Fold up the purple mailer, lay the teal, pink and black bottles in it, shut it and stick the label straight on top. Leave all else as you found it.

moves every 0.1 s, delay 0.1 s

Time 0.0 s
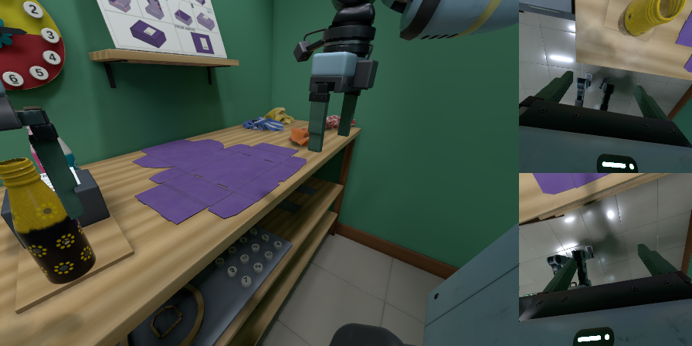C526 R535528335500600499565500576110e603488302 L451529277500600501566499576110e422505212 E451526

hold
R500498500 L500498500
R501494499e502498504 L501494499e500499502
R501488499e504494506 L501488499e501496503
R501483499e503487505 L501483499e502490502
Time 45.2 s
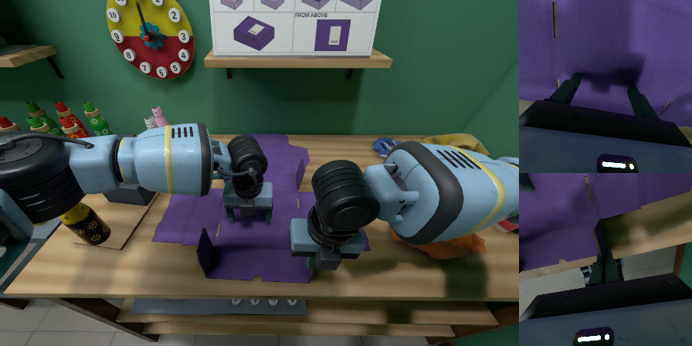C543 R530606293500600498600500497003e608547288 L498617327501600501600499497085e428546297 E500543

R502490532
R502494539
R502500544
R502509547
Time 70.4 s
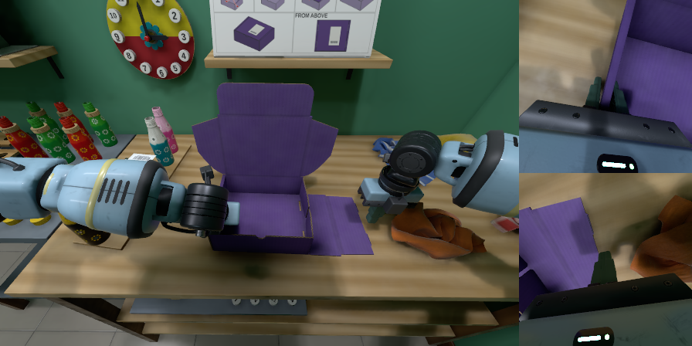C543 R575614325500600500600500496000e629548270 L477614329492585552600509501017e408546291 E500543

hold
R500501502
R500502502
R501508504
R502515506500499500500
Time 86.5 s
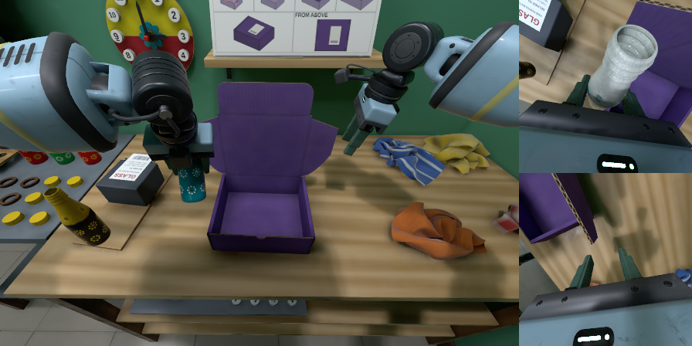C544 R556574351482598509520495598046e611533284 L476577332491596526599505513054e409526289 E500543

L564504491490506497500
L563504491490506497500
L562503491490506497500
L560503491490506497500
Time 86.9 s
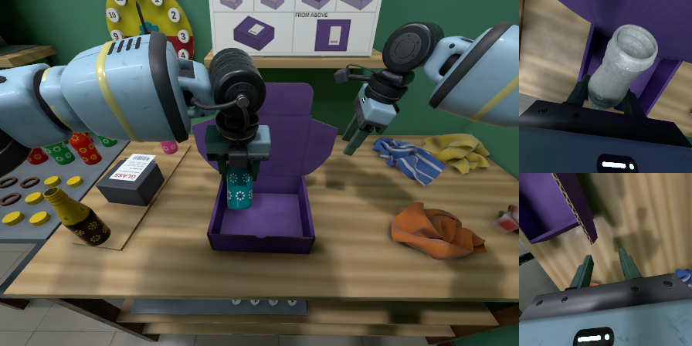C544 R556574351482598509520495598046e611533284 L500579329496599512600503505054e432529296 E500543

L553503492491505497500
L543502494493504498500
L523501497
L507500499499501499500
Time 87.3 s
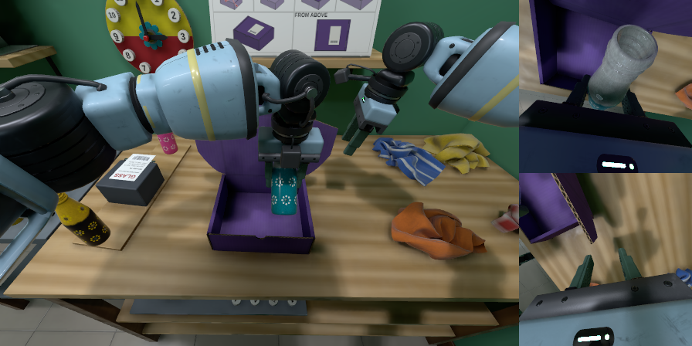C544 R556574351482598509520495598046e611533284 L521580325500600500600500497054e450531296 E500543

hold
hold
L501515502
L502531505
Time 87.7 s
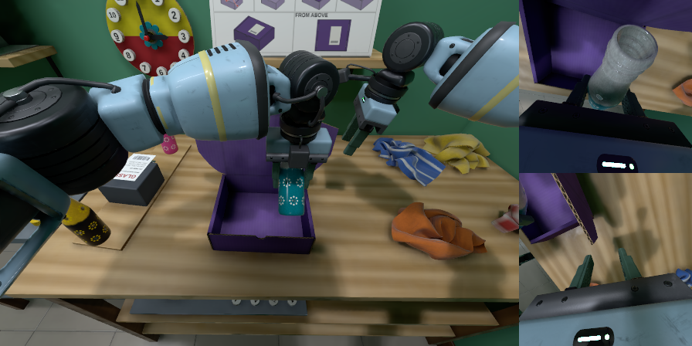C544 R556574351482598509520495598046e611533284 L521583326501600500600499497054e450533296 E500543

R500500500 L501539504
L500538503
L500534501
L501528502
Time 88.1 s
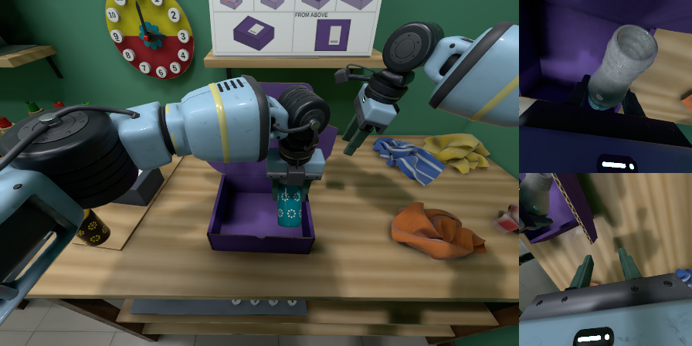C544 R556574351482598509520495598046e611533284 L522599328501600500600499497054e451541297 E500543

L501524502
L500522502
L500520502
L500520502
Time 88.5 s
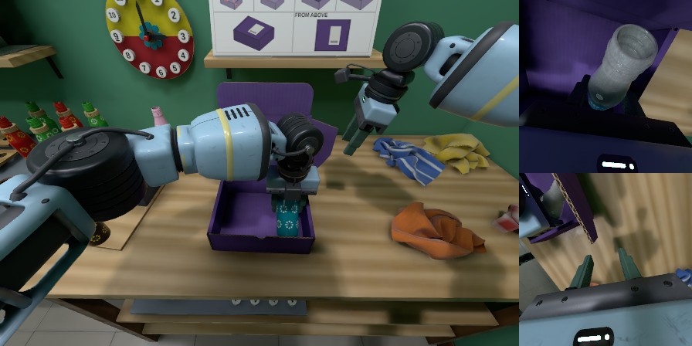C544 R556574351482598509520495598046e611533284 L522607328501600500600499497054e451547297 E500543

L500521502
L499520502
L500515501
L500505501
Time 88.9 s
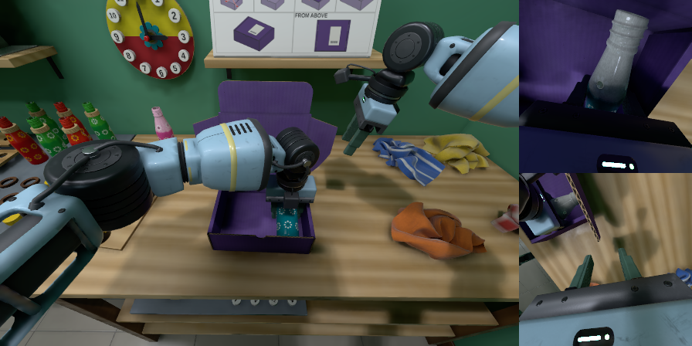C544 R556574351482598509520495598046e611533284 L522616329501600499600499497053e452551297 E500543

hold
hold
L500500501501501500510
L500500501501501500509
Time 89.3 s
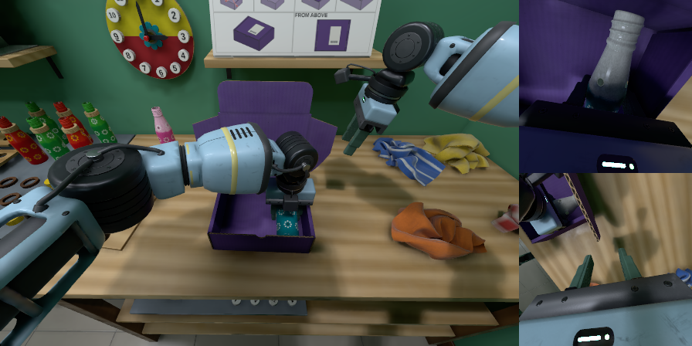C544 R556574351482598509520495598046e611533284 L522616329501600500600499497062e452551297 E500543

L500500500500500500500
hold
L500490500e500490501
L500472500
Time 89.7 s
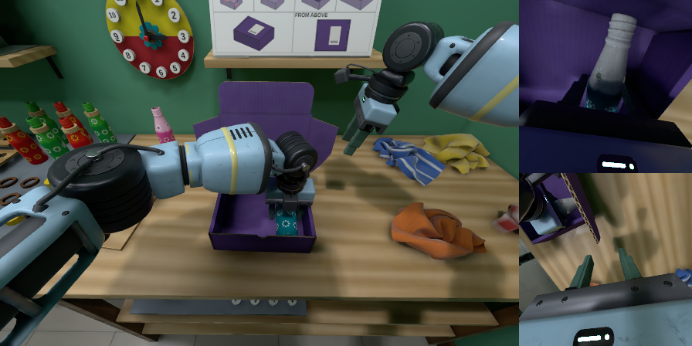C544 R556574351482598509520495598046e611533284 L522615329500600500600500497062e452549297 E500543

L500455500
L500446500
L492448501502499501500
L477457502505497502500
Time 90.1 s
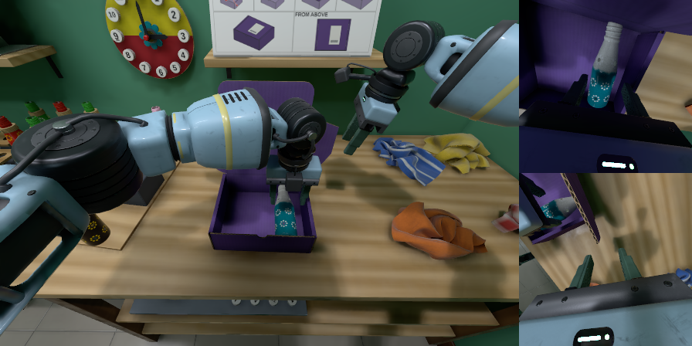C544 R556573351482598509520495598046e611533284 L521593329500600502600500497062e450537297 E500543

L461471505509495502503
L449484507512493503500
L443491507513492503500
L442494506514492503500
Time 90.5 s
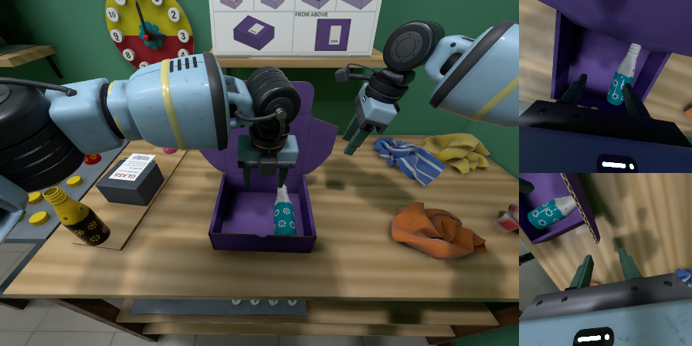C544 R556573351482598509520495598046e611533284 L501585332496598518600503507065e431530296 E500543

L441493506514492504500
L442493507514492504500
L442493507514491504504
L442493506514492504500e458491480
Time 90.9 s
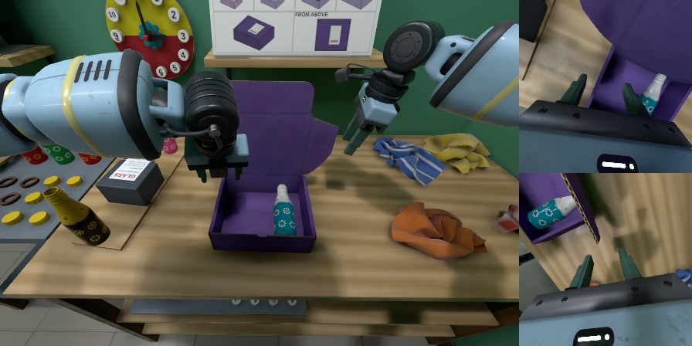C544 R556574351482598509520495598046e611533284 L472581335486591540597505522069e409527289 E500543

L443493510513492503500
L444494517513492503500
L449499527512493503500
L457501538511494503500
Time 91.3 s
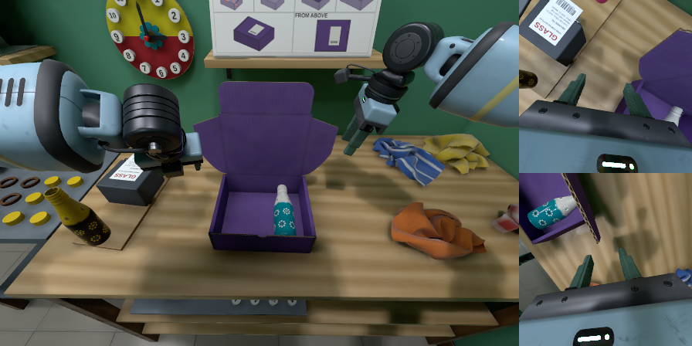C544 R556574351482598509520495598046e611533284 L449580344477581554594504533069e394527281 E500543

L466504546509494503500
L473506551508495503500
L476507553508496502500
L478507554508496502500
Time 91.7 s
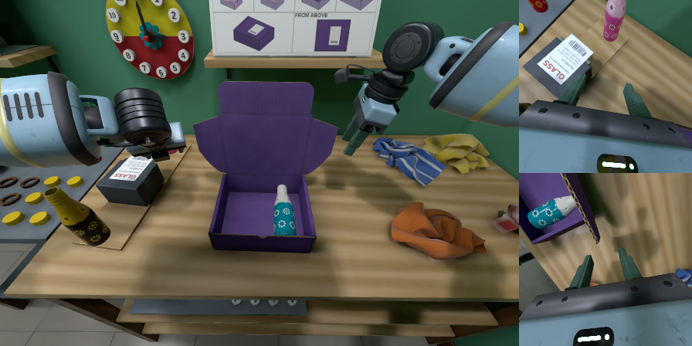C544 R556574351482598509520495598046e611533284 L438582363471574560592503540069e394531282 E500543

L478506554507496502500e517508512
Re501500500 L478507554507497502500e520509513
L480506550507497501500
L483505543507497501500
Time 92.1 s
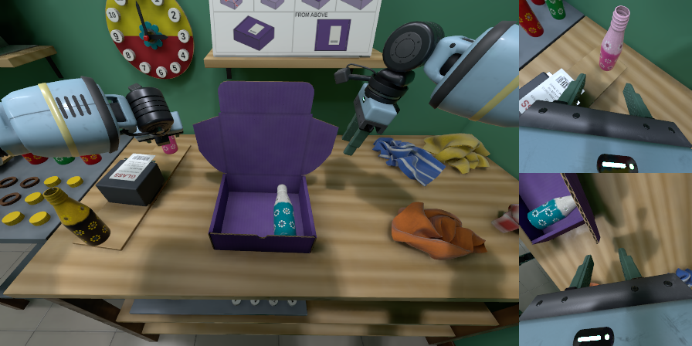C544 R556574351482598509520495598046e611533284 L428585385466567566589501545069e402535288 E500543

L489503530505498501500
L496501514
hold
hold
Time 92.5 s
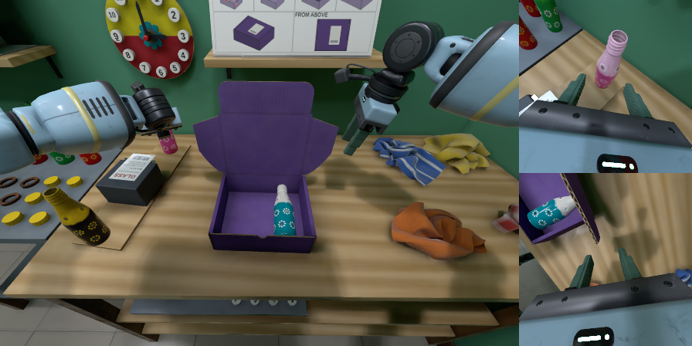C544 R556574351482598509520495598046e611533284 L425585393464564568588500547069e407538290 E500543

L501500500
hold
L500502502
L496509512
L491518523
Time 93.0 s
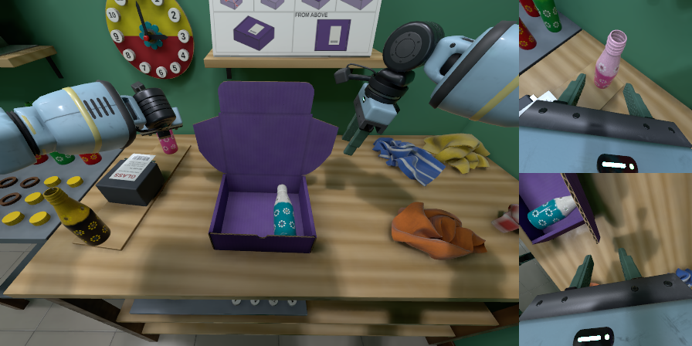C544 R556574351482598509520495598046e611533284 L425587395464564568588500547069e408539291 E500543

L487524528500499500500
L486525528
L488521524
L491516517
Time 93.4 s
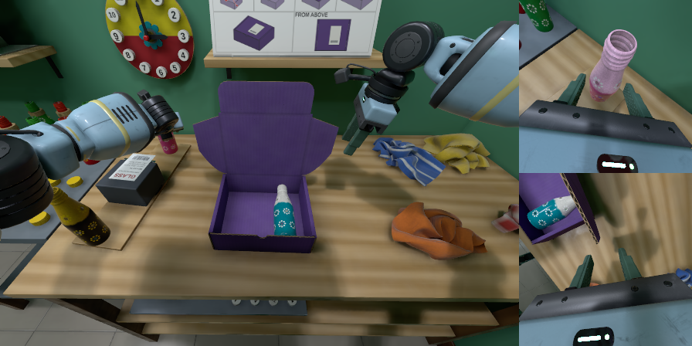C544 R556574351482598509520495598046e611533284 L419598407463564567588500548069e422549295 E500543

L495508509
L499503503
hold
L500500500500500500493
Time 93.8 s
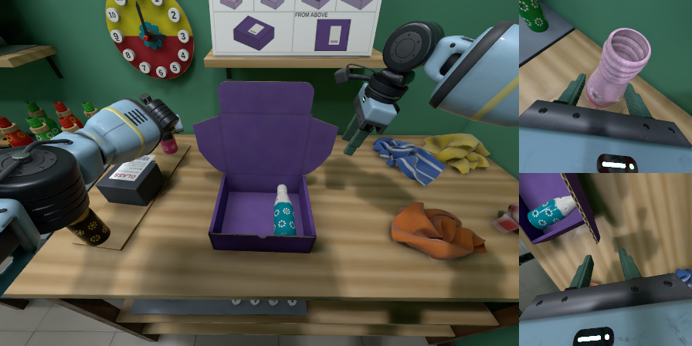C544 R556574351482598509520495598046e611533284 L418599409463564567588500548069e428552296 E500543

hold
L500500500500500500493
hold
L500500500500500500493
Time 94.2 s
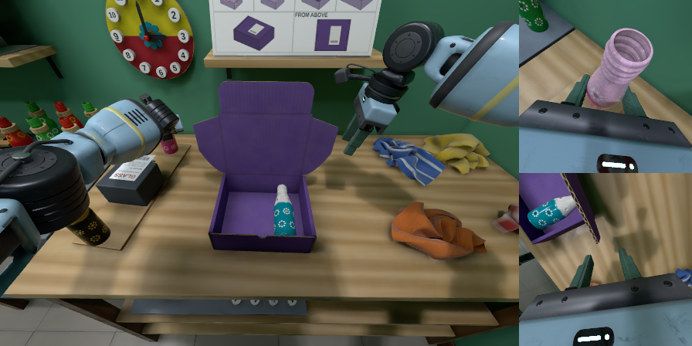C544 R556574351482598509520495598046e611533284 L418599409463564567588500548053e428552296 E500543

hold
hold
hold
L500500500500500500493
L500500500500500500504
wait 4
L502492500
L505482499
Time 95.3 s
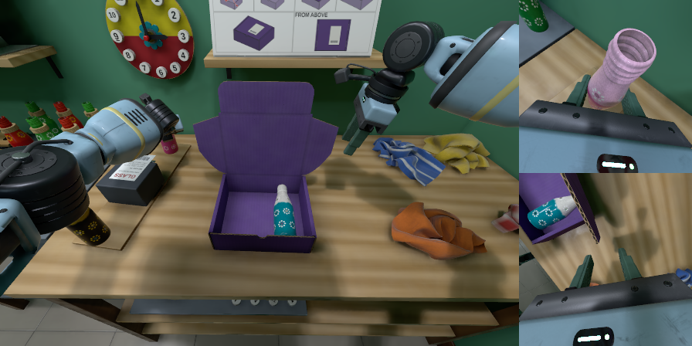C544 R556574351482598509520495598046e611533284 L418598409464564567588500548053e427551296 E500543

L513469496
L522462490
L527461481498501500500
L527466472496502499500
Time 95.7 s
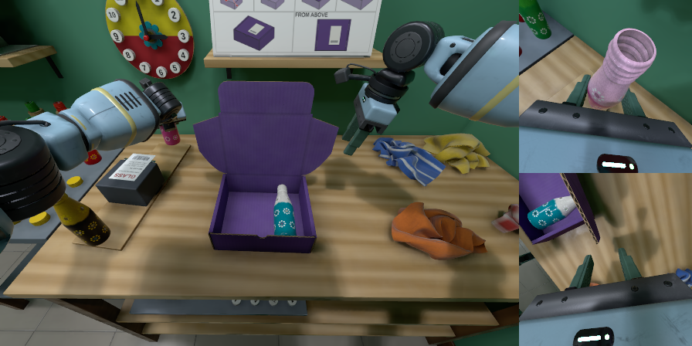C544 R556574351482598509520495598046e611533284 L428582403464565567588501547053e421541295 E500543

L523476462494504498500
L519487453492505498500
L517494446490505497500
L517497441488506497500
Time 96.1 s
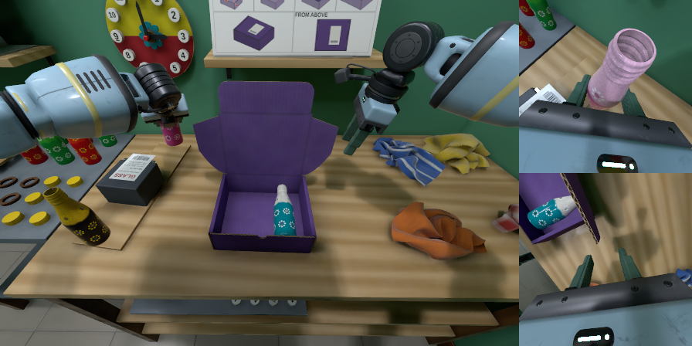C544 R556574351482598509520495598046e611533284 L436577385470573562591502541053e406532289 E500543

L516498437488506497500
L516499436488506497500e474487482
L517499437487506497500
L520499437487507497500
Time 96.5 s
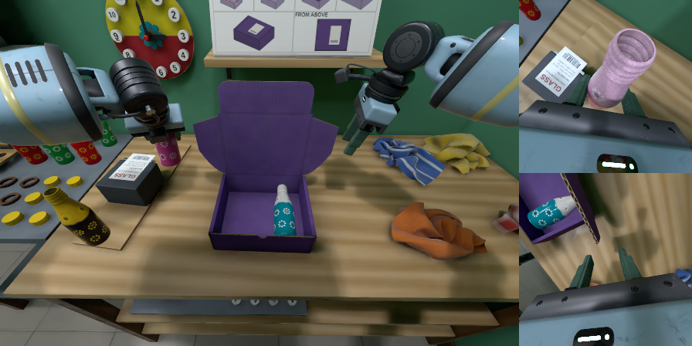C544 R556573351482598509520495598046e611533284 L443576358478583551595505532053e395526281 E500543

L528500441486508496500
L538502447483509496500
L549504458481510496500
L559506470481510496500
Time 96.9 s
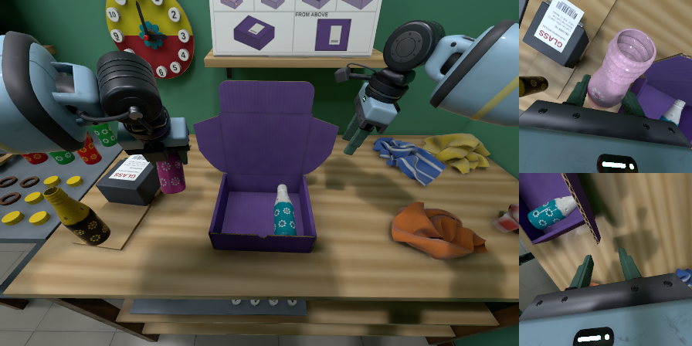C544 R556573351482598509520495598046e611533284 L458576336489594533598506518053e396525282 E500543

L563507480481510495500e542501524
L564507485481510495500e548501523
L558506487483510495500e546506520
L547504489487508496500e539508515
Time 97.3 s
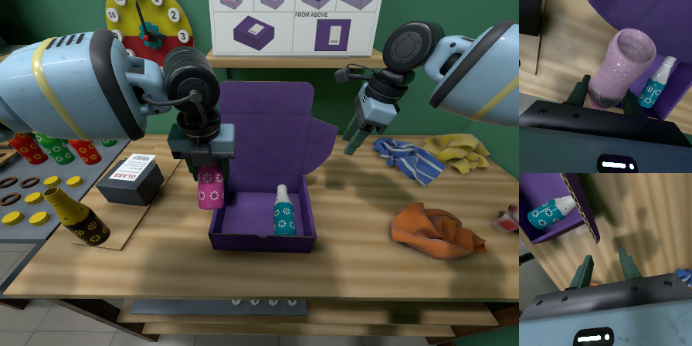C544 R556574351482598509520495598046e611533284 L486580328499600505600501500053e415526291 E500543

L531502493492505497500
L514501497496502499500
hold
hold
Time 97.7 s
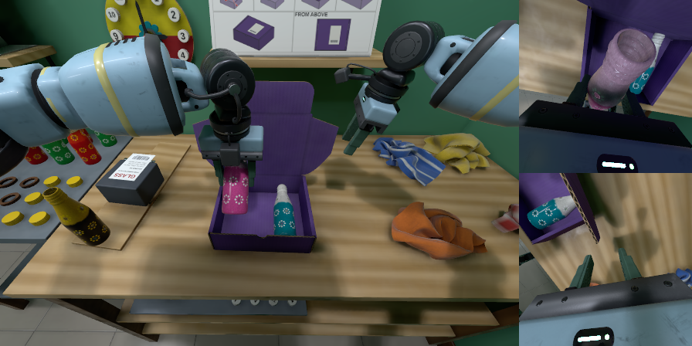C544 R556574351482598509520495598046e611533284 L492580327500600500600500497053e422528294 E500543

hold
L501516503
L501532505500501500500
L500539505
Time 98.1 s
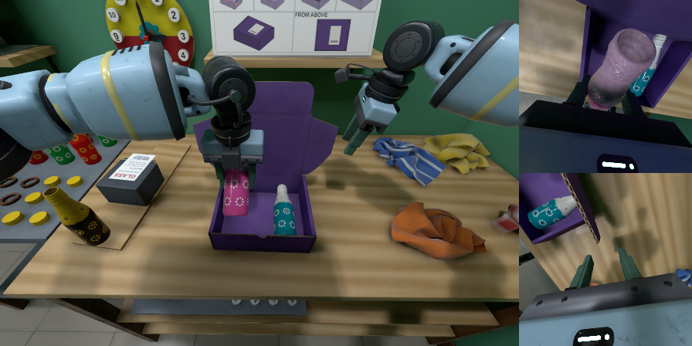C544 R556574351482598509520495598046e611533284 L492587328500600500600500497053e423531295 E500543

L500537504
L500533502
L500529501
L500524502
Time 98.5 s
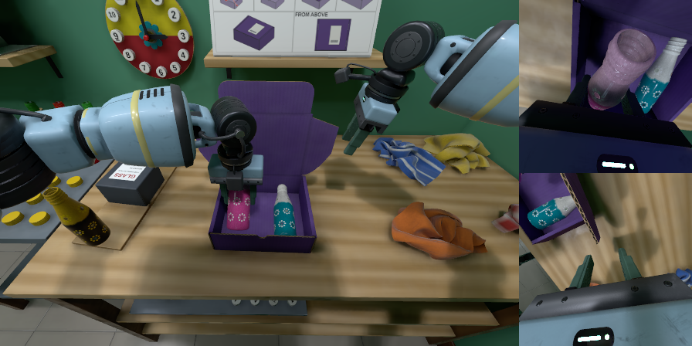C544 R556574351482598509520495598046e611533284 L492601329500600500600500497053e423539296 E500543

L500522502
L501520502
L500521501
L500521502e502507500
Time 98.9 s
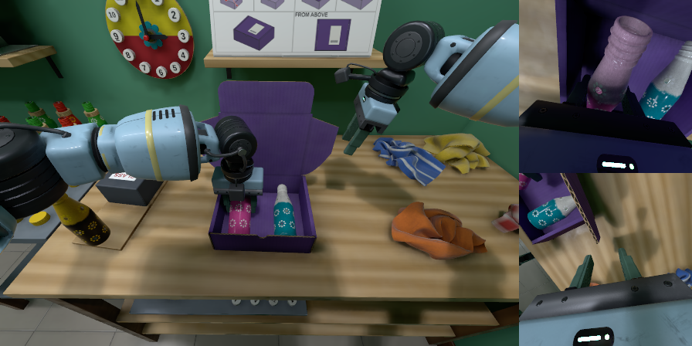C544 R556574351482598509520495598046e611533284 L492611330500600500600500497053e424544296 E500543

L500519502
L500511501
L499505501501500500500
hold
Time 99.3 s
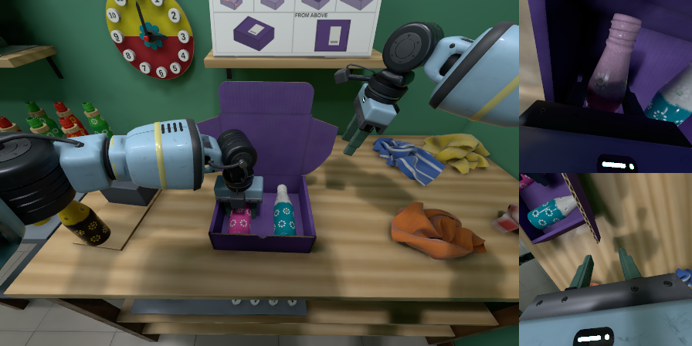C544 R556574351482598509520495598046e611533284 L492616331500600500600500497053e425546296 E500543

hold
L500500500500500500510
L500500500500500500509
hold
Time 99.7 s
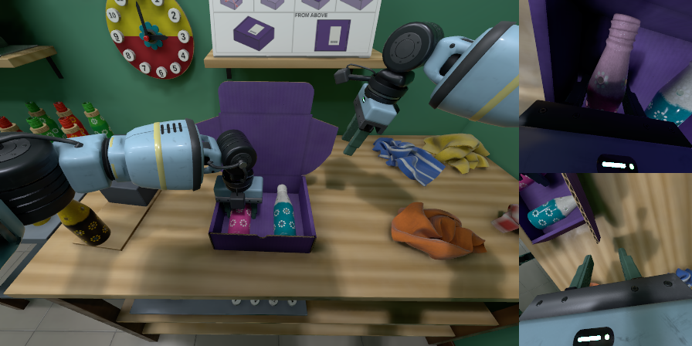C544 R556574351482598509520495598046e611533284 L492616331501600500600499497062e425546296 E500543

hold
L500490500
L500470500
L500453501
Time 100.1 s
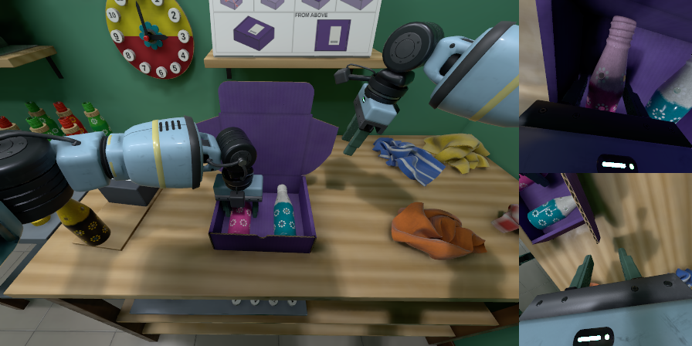C544 R556574351482598509520495598046e611533284 L492611331500600500600500497062e424544296 E500543

L501444500
L492447495503496502500
L477457488508490505500
L462471480513484507504
